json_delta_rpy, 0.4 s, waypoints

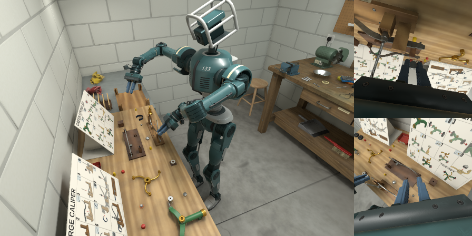R 420 -340 280, 60 34 -72, 49 -87 0, 20. L 395 -28 119, 74 -21 -64, 28 96 0, 18. Base. Camera 850 792 896, -47 -66 -58, -80 60 -2

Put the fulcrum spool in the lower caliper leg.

{"right": {"position": {"x": -0.2, "y": -0.3, "z": -0.2}, "rotation": {"roll": -0.1, "pitch": -0.1, "yaw": 0.3}}, "left": {"position": {"x": -1.2, "y": 0.7, "z": -8.3}, "rotation": {"roll": -0.1, "pitch": 0.0, "yaw": 0.1}, "grip": 0.00}, "base": {"forward": 0.2, "left": -0.3, "turn_left": 0.0}}
